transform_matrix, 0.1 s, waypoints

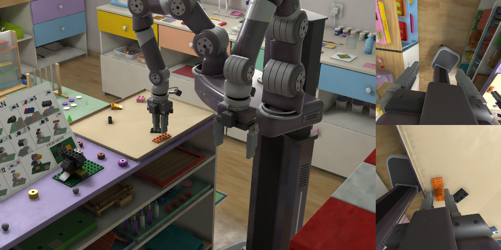R 172 -356 815, 0 2 -100, 29 -96 -1, 30. L 301 280 1076, 0 0 -100, 30 -95 0, 94. Base. Camera 1082 1265 1777, -48 -75 -45, -85 53 1
right matrix: 0.956 0.294 0.003 0.172 0.294 -0.956 0.015 -0.356 0.007 -0.014 -1.000 0.815; gripper: 0.030
left matrix: 0.954 0.300 -0.002 0.301 0.300 -0.954 0.001 0.280 -0.002 -0.002 -1.000 1.076; gripper: 0.094
base: 0.000 0.000 0.000

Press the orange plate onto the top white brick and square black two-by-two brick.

right matrix: 0.956 0.294 -0.002 0.172 0.294 -0.956 0.012 -0.356 0.002 -0.012 -1.000 0.811
left matrix: 0.958 0.288 -0.003 0.301 0.288 -0.958 0.002 0.280 -0.002 -0.003 -1.000 1.075
